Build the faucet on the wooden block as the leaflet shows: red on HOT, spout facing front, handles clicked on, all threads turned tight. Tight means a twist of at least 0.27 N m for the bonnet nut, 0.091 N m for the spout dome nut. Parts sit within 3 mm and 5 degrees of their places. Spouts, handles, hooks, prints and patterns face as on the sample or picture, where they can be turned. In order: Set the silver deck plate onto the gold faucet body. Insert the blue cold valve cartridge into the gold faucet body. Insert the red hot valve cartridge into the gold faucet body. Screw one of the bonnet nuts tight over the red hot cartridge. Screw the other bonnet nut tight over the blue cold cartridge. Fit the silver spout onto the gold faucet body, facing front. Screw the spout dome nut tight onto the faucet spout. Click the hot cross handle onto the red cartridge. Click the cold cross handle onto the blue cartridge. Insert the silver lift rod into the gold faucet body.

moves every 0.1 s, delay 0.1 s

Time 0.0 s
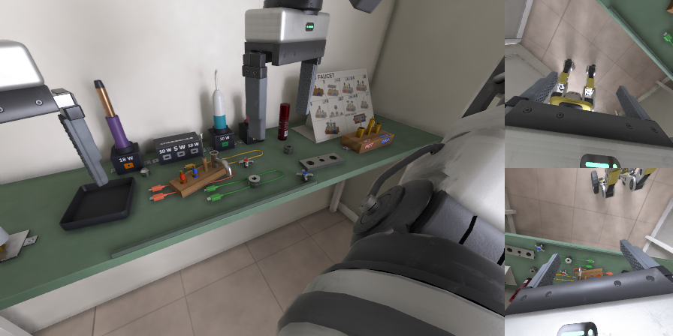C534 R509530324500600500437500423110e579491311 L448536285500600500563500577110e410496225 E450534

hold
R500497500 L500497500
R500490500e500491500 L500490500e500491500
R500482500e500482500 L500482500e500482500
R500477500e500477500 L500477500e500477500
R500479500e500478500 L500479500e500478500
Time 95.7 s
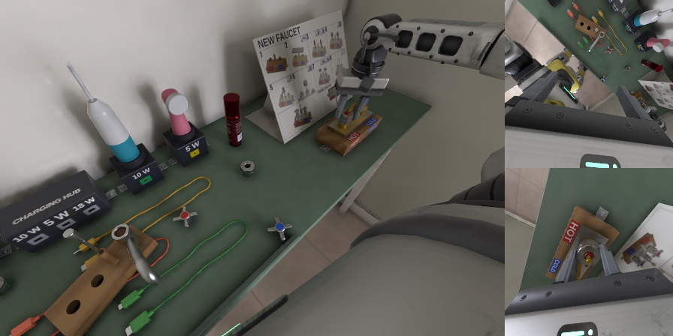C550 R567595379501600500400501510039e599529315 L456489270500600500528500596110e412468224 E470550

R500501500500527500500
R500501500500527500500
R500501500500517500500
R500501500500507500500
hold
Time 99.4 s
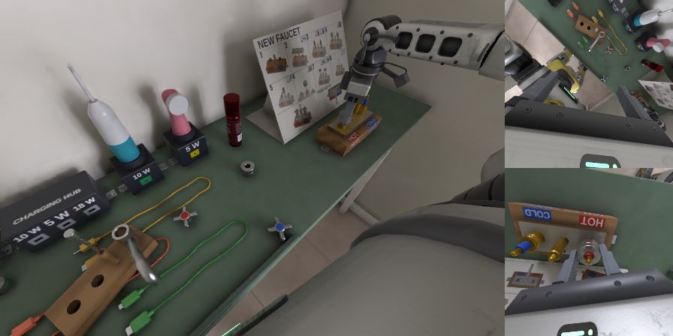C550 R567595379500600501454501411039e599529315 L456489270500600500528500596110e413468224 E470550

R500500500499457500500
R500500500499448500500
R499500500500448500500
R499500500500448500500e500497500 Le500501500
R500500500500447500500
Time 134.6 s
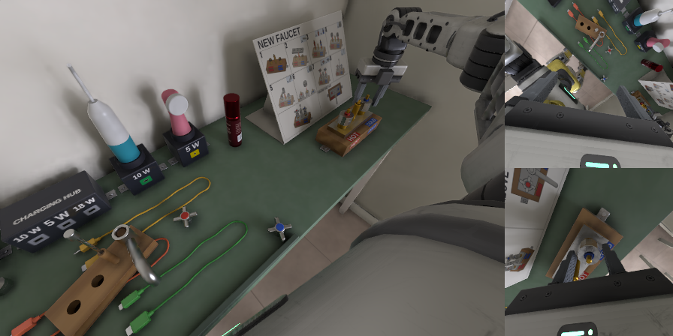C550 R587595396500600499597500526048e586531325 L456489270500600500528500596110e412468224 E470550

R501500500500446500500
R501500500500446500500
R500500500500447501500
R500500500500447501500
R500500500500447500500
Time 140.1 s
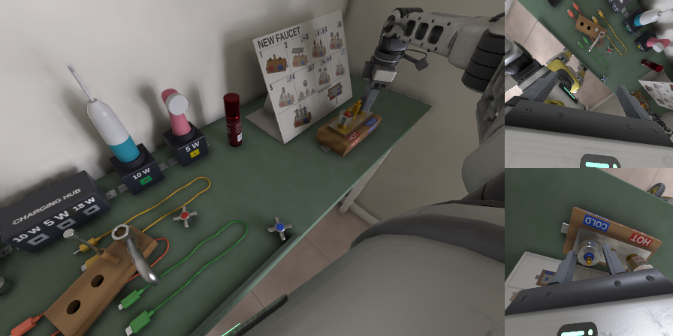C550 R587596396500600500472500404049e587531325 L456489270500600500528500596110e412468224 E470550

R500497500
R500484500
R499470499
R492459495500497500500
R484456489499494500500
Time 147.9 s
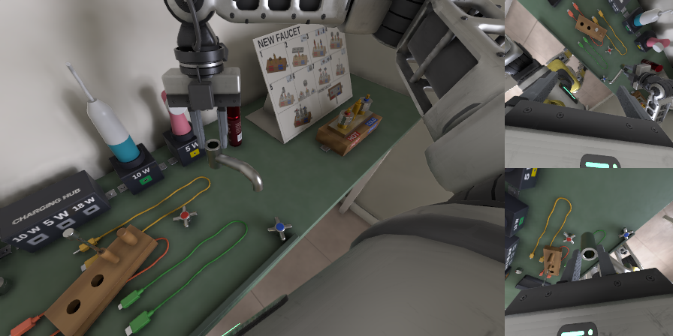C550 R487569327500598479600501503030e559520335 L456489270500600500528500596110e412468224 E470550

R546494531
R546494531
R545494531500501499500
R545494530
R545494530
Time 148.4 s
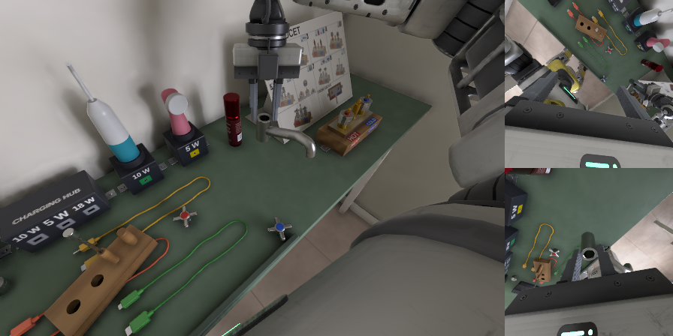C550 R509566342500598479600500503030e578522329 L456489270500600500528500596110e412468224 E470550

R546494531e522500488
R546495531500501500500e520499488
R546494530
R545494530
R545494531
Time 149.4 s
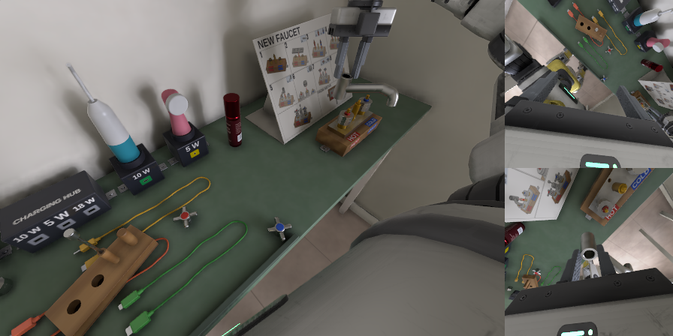C550 R561561377500598479600500501030e588523323 L456489270500600500528500596110e412468224 E470550

R543500531
R538507528501501499500
R525519518
R511527508
R502522503
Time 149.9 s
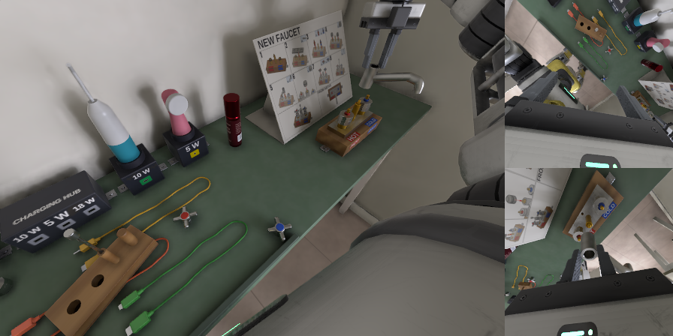C550 R577567388500598479600500500030e581524328 L456489270500600500528500596110e412468224 E470550

R499510501
R498503500
R499501500
hold
R500499500499500500500
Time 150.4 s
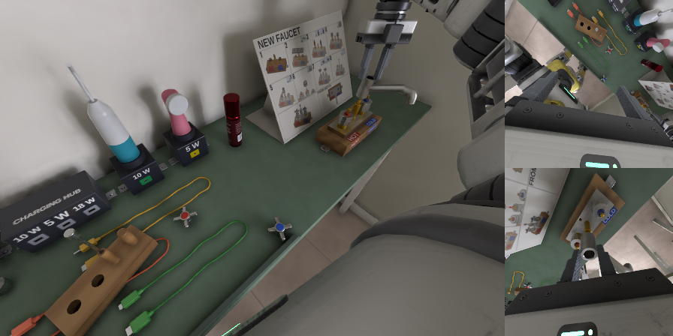C550 R577571388500598480600500500030e581525328 L456489270500600500528500596110e412468224 E470550

hold
hold
hold
R500504498
R500508497
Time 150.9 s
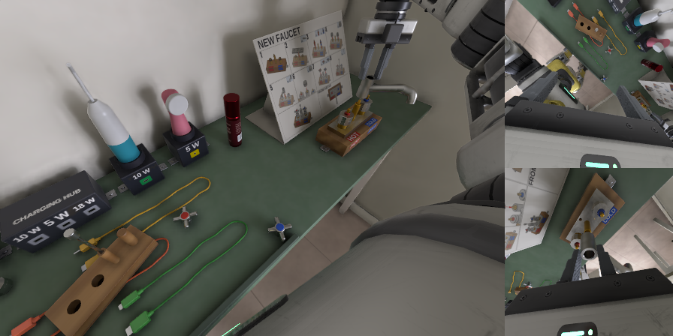C550 R577571388500598479600500500030e581525328 L456489270500600500528500596110e412468224 E470550

R500511498
R500512499
R500512499
R500512500
R500512500
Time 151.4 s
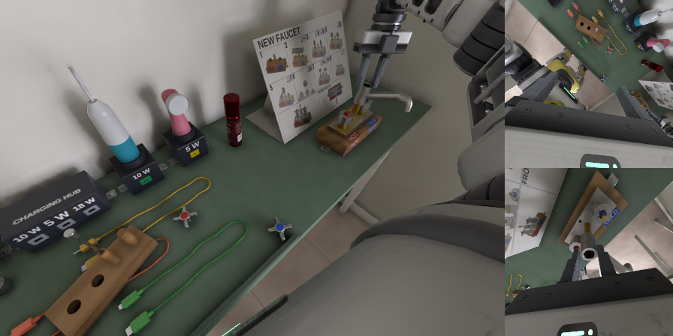C550 R577577387500598479600500500030e583528327 L456489270500600500528500596110e412468224 E470550

R499512500
R500512500
hold
hold
hold
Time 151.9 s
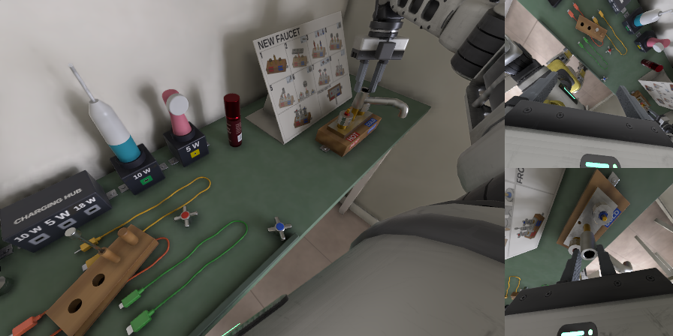C550 R577579388500598479600500500030e583528328 L456489270500600500528500596110e412468224 E470550

R500514501
R500520501
R500524501e502504499 Le501500500
R500524501
R500527501
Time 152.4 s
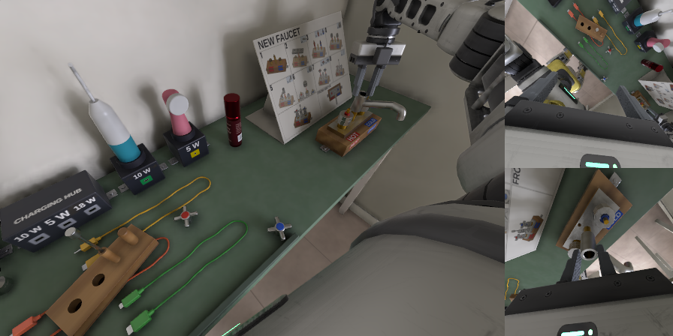C550 R577583388500598480600500500030e583529328 L456489270500600500528500596110e413468224 E470550

R500527500
R500526499
R500524499
R500518498
R500513498
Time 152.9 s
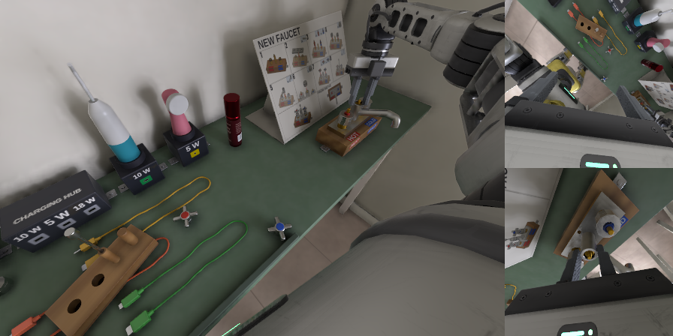C550 R577590388500598480600500500030e582531328 L456489270500600500528500596110e413468224 E470550

hold
hold
R500505498
R500501498
R500500498
R500500498499500500510
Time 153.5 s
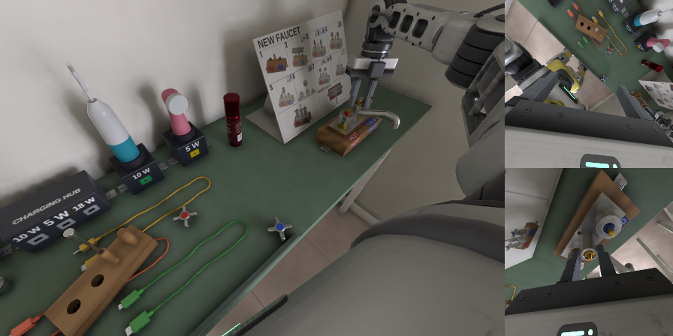C550 R577590388500598480600500500030e583531327 L456489270500600500528500596110e413468224 E470550

R500500498499500500509
hold
R500500500500500500500
R500499500
R500492502
R500486503501500500500
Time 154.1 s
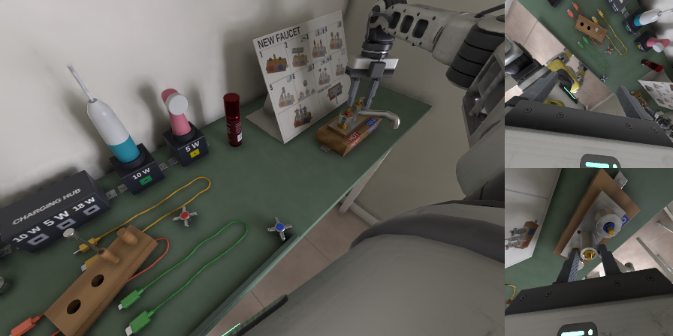C550 R577590387500598479600500500039e583531327 L456489270500600500528500596110e413468224 E470550

R500489502505500500500
R500496499509500500500
R501499498511500500500
R500499499511500500500
R499500499509500500500
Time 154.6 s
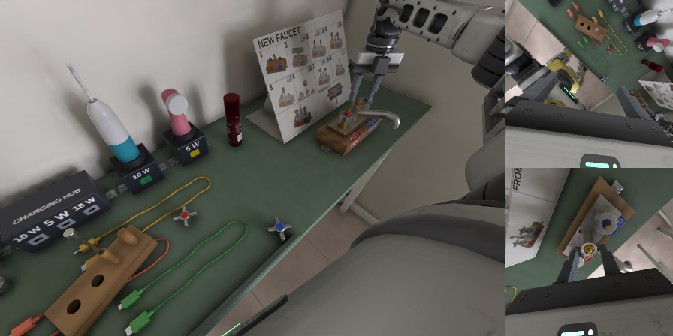C550 R577586388500600492600500500039e592529320 L456489270500600500528500596110e412468224 E470550

R500500499506500500500
hold
R500500500
hold
R499500500500500500474
R500500500
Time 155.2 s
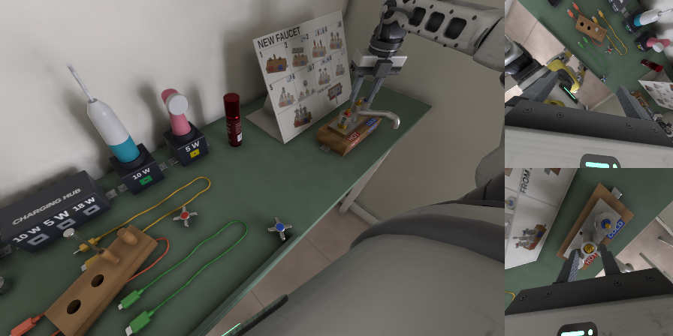C550 R577586388500600500600500500039e596530318 L456489270500600500528500596110e413468224 E470550

hold
hold
hold
hold
R500503500
R500509500
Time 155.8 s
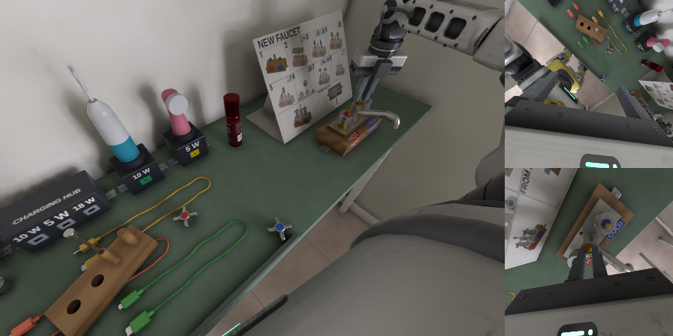C550 R577586388500600500600500500013e596530318 L456489270500600500528500596110e413468224 E470550

R500513500
R500514500
R500512500
R500513500
R500513500499500500500
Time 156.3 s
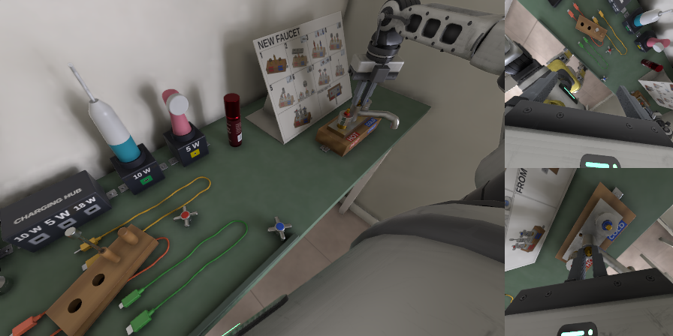C550 R577589388500600501600500500013e596530319 L456489270500600500528500596110e413468225 E470550

hold
hold
R500515500
R500516500
R500517500
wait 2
R500517500498500500500
R500517500497500500500
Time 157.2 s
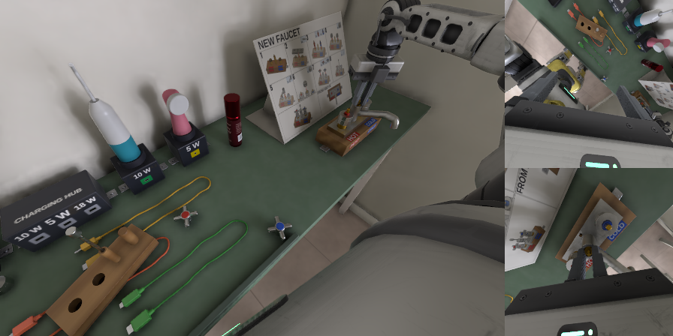C550 R577589389500600502600500500013e596530319 L456489270500600500528500596110e413468225 E470550

hold
hold
hold
R500516500498500500518
R500512500
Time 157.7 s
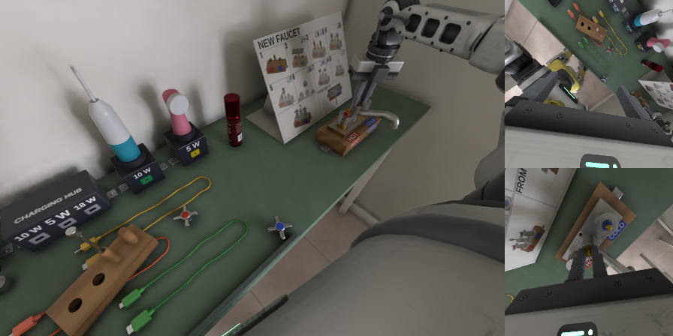C550 R578589389500600500600500499029e595530319 L456489270500600500528500596110e412468225 E470550

R493507501498499501516
R493502501
R497497501
R501500499
R501510499
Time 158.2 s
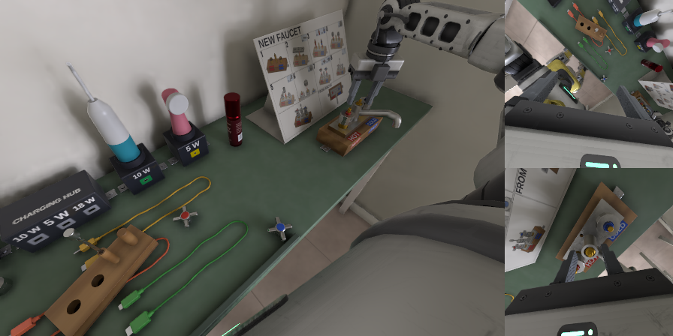C550 R577589388500600499600500500045e595530319 L456489270500600500528500596110e413468224 E470550

R500517500
R499516500
R500509500
hold
R499502499
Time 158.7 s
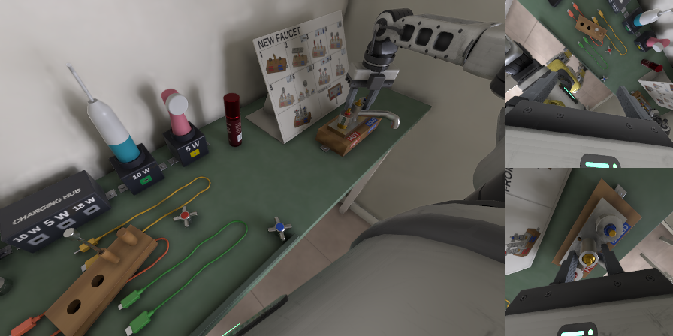C550 R577595388500600499600500500045e594532319 L456489270500600500528500596110e412468224 E470550

R499501499500500501460
R499500499500500501460
R499500499500500500460
hold
hold
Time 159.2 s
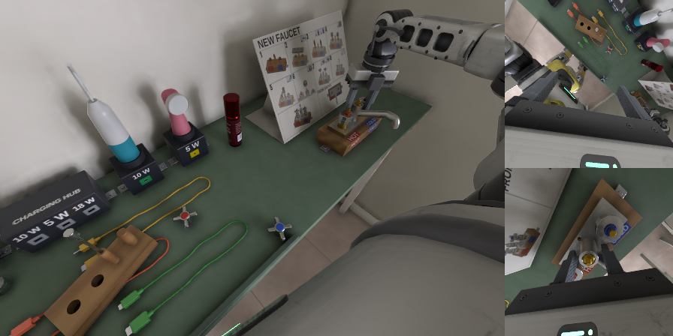C550 R577595388500600499600500500030e595532318 L456489270500600500528500596110e412468224 E470550

R498500499499500501467
hold
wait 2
R500500499500501500500
R500500499500503500500
R500500499499504500500
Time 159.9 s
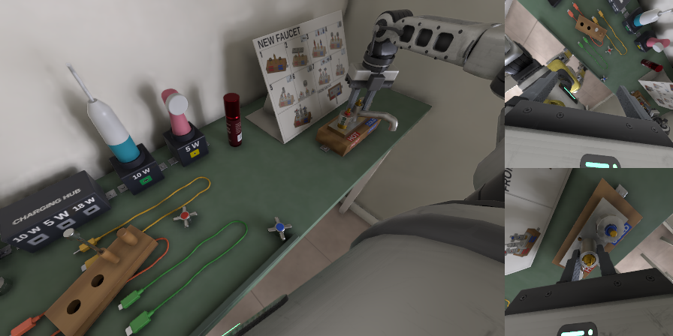C550 R577595388500600499600500499030e595532318 L456489270500600500528500596110e413468224 E470550

R500500499499505500500
R500500499500505500500
hold
hold
R500500499500495500500
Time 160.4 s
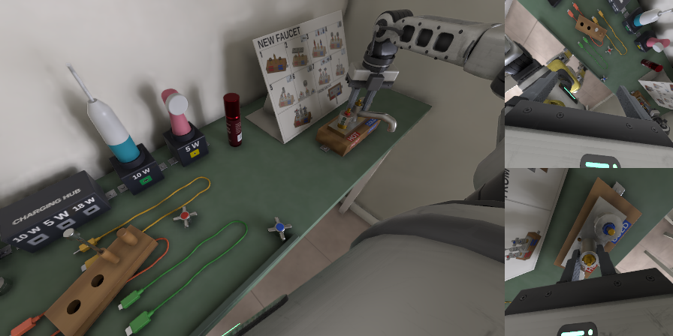C550 R577595388500600499600500493030e595532319 L456489270500600500528500596110e413468224 E470550

R500500499500490500500
R500500499499492500500
R500500499499496500500
hold
hold
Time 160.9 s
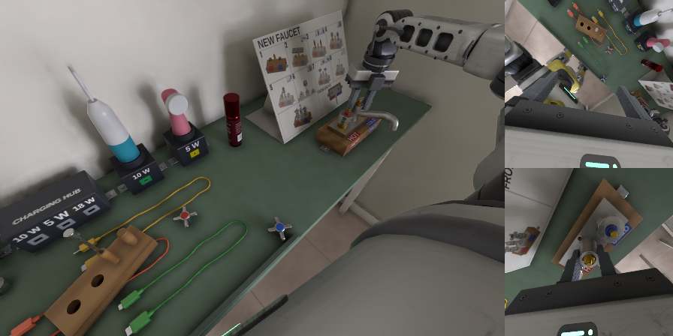C550 R577595388500600499600500503030e594532319 L456489270500600500528500596110e412468224 E470550

R500500499500499500510
hold
hold
hold
R500498500
R500486500
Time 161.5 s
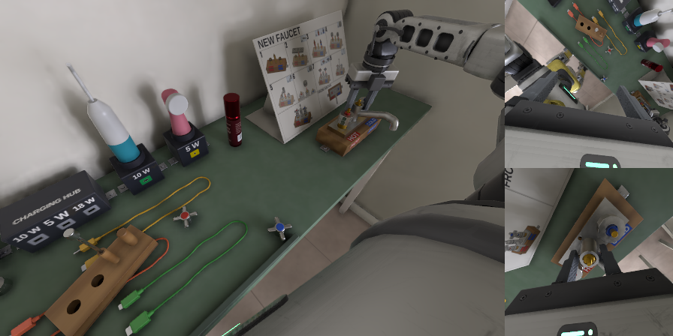C550 R577595388500600499600500503040e595532318 L456489270500600500528500596110e413468224 E470550

R499471499
R495459495
R490455489
R483460478
R477467469
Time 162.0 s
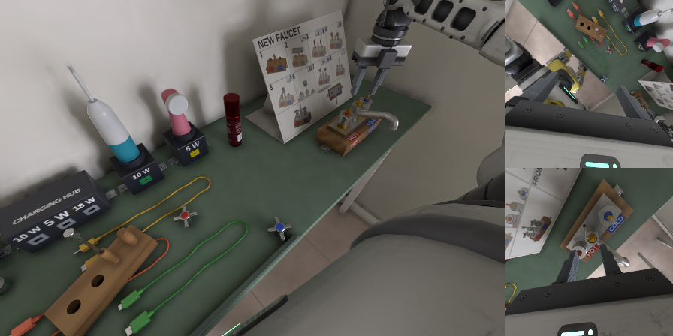C550 R571574381500600499600500503040e598528316 L456489270500600500528500596110e413468224 E470550

R474471465
R472473464
R471473463
R472473464
R473474465
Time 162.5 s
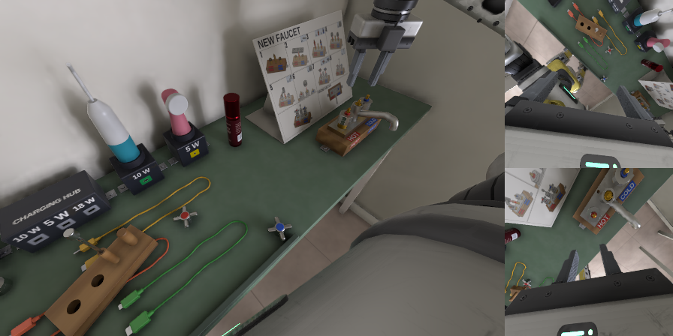C550 R559560363500600500600500503040e603527310 L456489270500600500528500596110e413468224 E470550

R475476468
R480482475
R485487483
R492494491
R497498497499500500500
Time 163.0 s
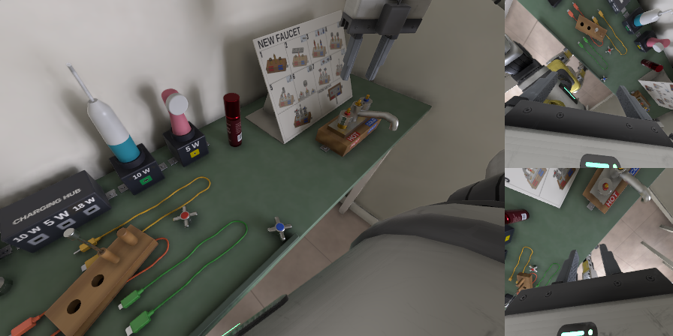C550 R550551352500600500600500503040e602526311 L456489270500600500528500596110e413468224 E470550

hold
R500500500
hold
B499500505
B498500514
B497500524
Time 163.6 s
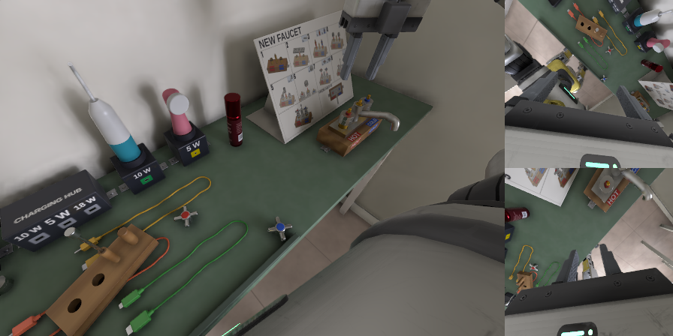C550 R550551352500600499600500503040e602526311 L456489270500600500528500596110e412468225 E470550

R499500500 B496500533
B494500543
R499500500 B493500551
R499500500 B492499559
L499500499 B491499565
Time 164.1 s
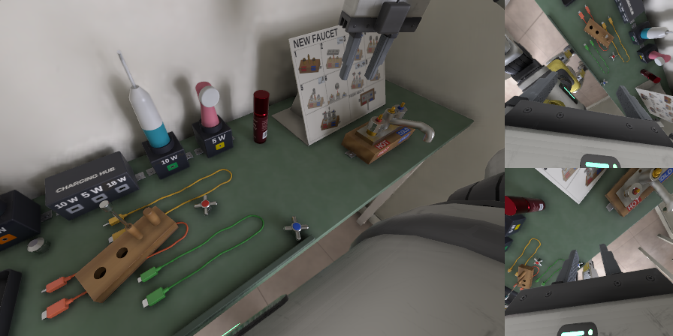C550 R549551352500600499600500503040e601526312 L456489270500600500528500596110e413468224 E470550

B490499571
B490500575
B490499579
R499500500 B490499581
B489499582
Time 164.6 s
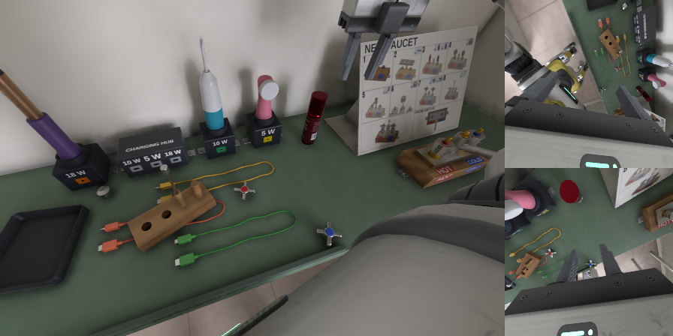C550 R549551352500600499600500503040e601526312 L455489270500600500528500596110e412468224 E470550

B489499581
B489499579
B490500577
B491500573
B491499567
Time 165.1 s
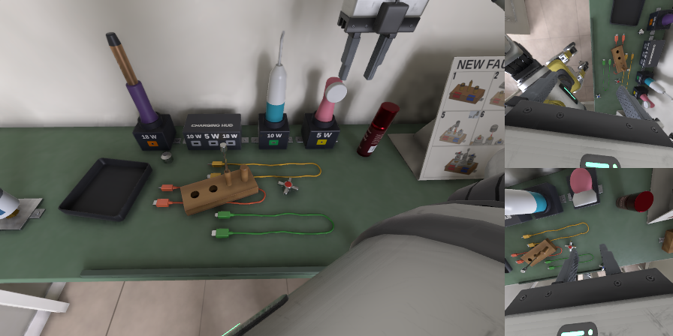C550 R549551352500600499600500503040e601526312 L456489270500600500528500596110e412468224 E470550

B492499560
R502500500 B493500553
B494500546
B495500537
B496500527
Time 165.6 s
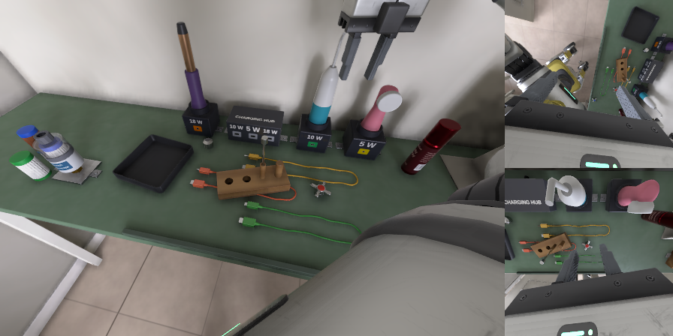C550 R549551352500600499600500503040e602526311 L456489270500600500528500596110e412468225 E470550

R501500500 B498500517
R502500500 L501500501 B499500508
R501500500
hold
hold
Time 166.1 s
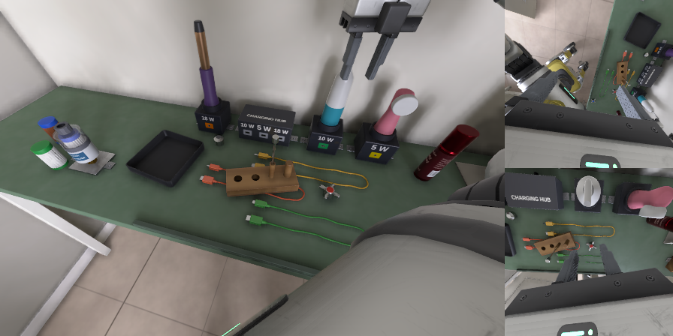C550 R550551352500600499600500503040e601526312 L456489270500600500528500596110e412468224 E470550

hold
R487507503500502500500
R474515507500503500503
R463521510500505500500
R457524512500506500500
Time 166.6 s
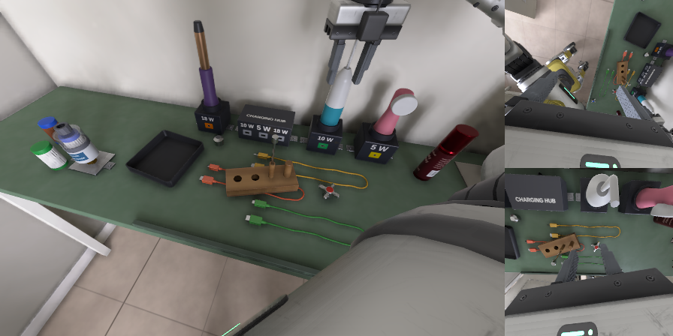C550 R540557354500600499600500499043e597526317 L456489270500600500528500596110e412468224 E470550

R454526512500506500500
R454526512501506500500
R454526512501506500500
R454525512501506500503
R454525512500506500500
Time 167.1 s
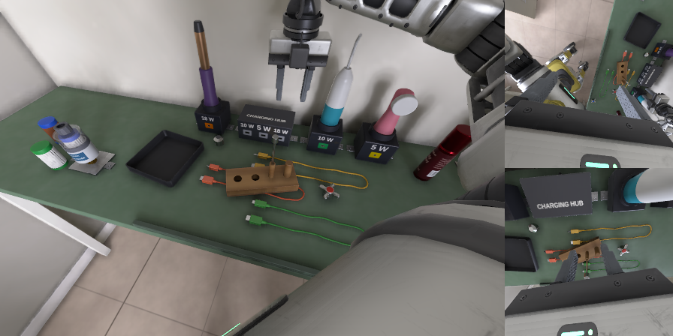C550 R515571361500600499599500488046e579527329 L456489270500600500528500596110e412468224 E470550

R454526512500505500500
R454526513501505500500e458505514
R454525513501506500503
R454525512501506500500
R454526512501506501500
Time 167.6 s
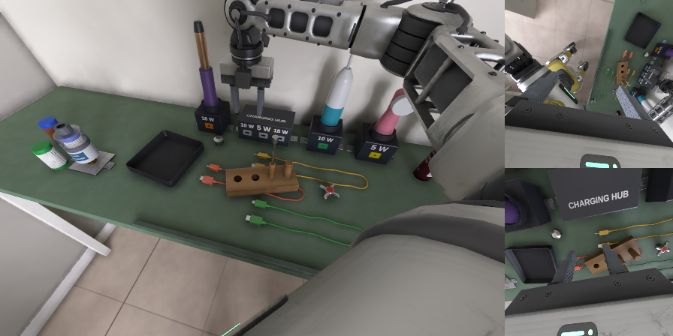C550 R490585367501600499597499477049e555531337 L456489270500600500528500596110e412468224 E470550

R454525513501506501500
R457524512501505500500
R467525509501504500500
R479524506
R491517503
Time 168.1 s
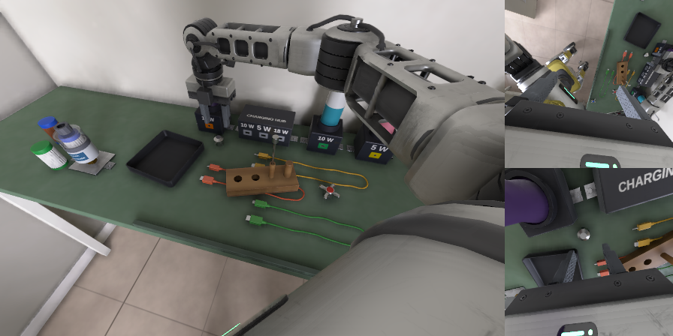C550 R471598372501600500595499469049e533538336 L456489270500600500528500596110e413468224 E470550

R498508502
R500503501500501500500
hold
hold
hold
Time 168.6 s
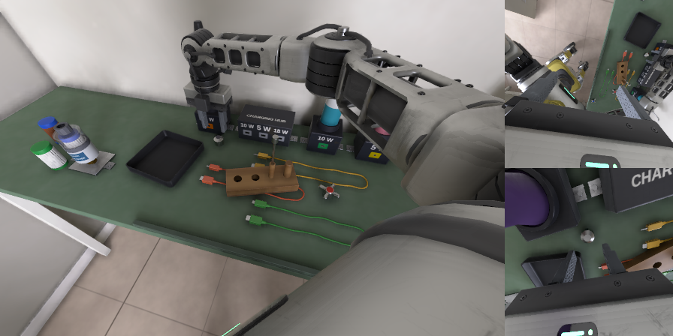C550 R470601372501600500595499468049e532539335 L456489270500600500528500596110e412468224 E470550

R502512505501499501500
R503523509
R502526507
R500522503
R500520501
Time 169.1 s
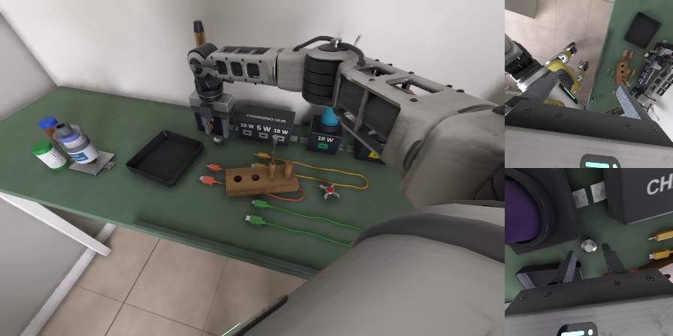C550 R471610375500600500595500469049e530543334 L456489270500600500528500596110e412468224 E470550

R500519500
R500514500
R500508500
R500503500
R500501500
